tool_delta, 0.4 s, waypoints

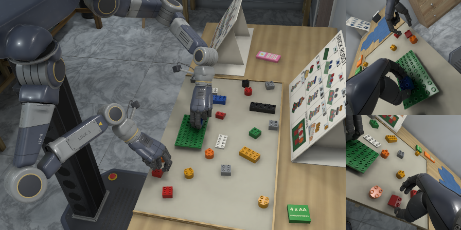R -139 918 790, 0 100 0, 94 0 -35, 43, tips 15 17 124, 24 76 125, 6 76 125, -10 40 66, -22 39 60. L 8 925 992, 0 100 0, 24 0 97, 25, tips 15 -26 124, 24 -67 125, 6 -67 125, -10 -43 56, -22 -42 51. Base. Camera 976, -6 67 74, 100 9 0

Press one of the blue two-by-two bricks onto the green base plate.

R500500500500500500501t500500500i500500500m500500500r500501500l501500500 L501502518500501500485t504466486i498517494m500517493r500501501l500500500 B500500500
